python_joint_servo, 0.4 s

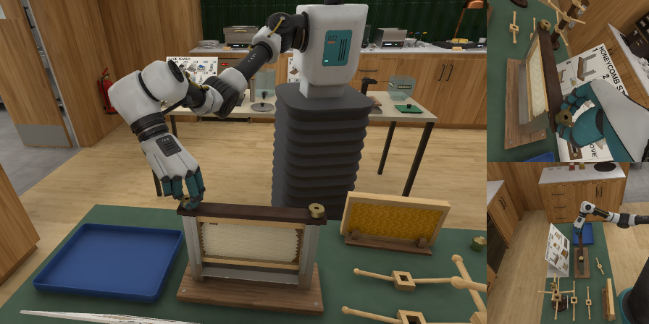R joints 49 40 65 60 -95 -51, 551 -477 252, 1 -1 -100, 74 67 0, 22, tips 14 29 124, 23 66 126, 6 65 125, -11 43 56, -22 42 51. Torso joints 414. Base. Camera 1013 -397 599, -86 7 -50, 9 100 -2
arm.servo_j([0.852, 0.707, 1.132, 1.054, -1.665, -0.893])
arm.gripper.move(0.022)
arm.move_thumb(0.014, 0.029, 0.124)
arm.move_index(0.023, 0.066, 0.126)
arm.move_middle(0.006, 0.065, 0.125)
arm.move_ring(-0.011, 0.043, 0.056)
arm.move_little(-0.022, 0.042, 0.051)
torso.move(0.414)
base.move(0.000, 0.000, 0.000)

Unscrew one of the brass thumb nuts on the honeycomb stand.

arm.servo_j([0.730, 0.735, 1.311, 1.008, -1.570, -0.590])
arm.gripper.move(0.026)
arm.move_thumb(0.014, 0.025, 0.124)
arm.move_index(0.023, 0.069, 0.126)
arm.move_middle(0.006, 0.068, 0.125)
arm.move_ring(-0.011, 0.044, 0.055)
